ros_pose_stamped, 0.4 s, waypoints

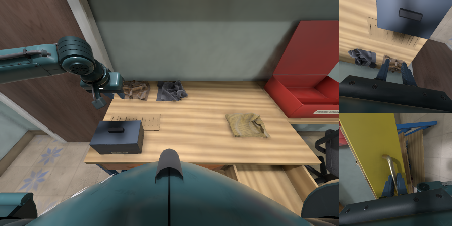R 32 -429 690, 87 1 -49, -49 1 -87, 10. L 464 205 987, 43 1 -90, -1 100 0, 32. Base. Head 0 49. Camera 107 0 1293, 66 0 -75, 0 -100 0
right_pose: {position: {x: 0.0317, y: -0.4292, z: 0.6897}, orientation: {x: -0.609, y: 0.611, z: -0.355, w: 0.360}}
right_gripper: {position: 0.0098}
left_pose: {position: {x: 0.4643, y: 0.2045, z: 0.9872}, orientation: {x: -0.005, y: 0.976, z: 0.002, w: 0.219}}
left_gripper: {position: 0.0319}
base: {forward: 0.0000, left: 0.0000, turn_left: 0.000}
head: {pan: -0.001, tilt: 0.851}

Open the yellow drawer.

right_pose: {position: {x: 0.0177, y: -0.4292, z: 0.6877}, orientation: {x: -0.606, y: 0.617, z: -0.349, w: 0.360}}
right_gripper: {position: 0.0002}
left_pose: {position: {x: 0.4645, y: 0.2033, z: 0.9875}, orientation: {x: -0.006, y: 0.976, z: 0.002, w: 0.216}}
base: {forward: 0.0000, left: 0.0004, turn_left: 0.000}
head: {pan: 0.011, tilt: 0.841}
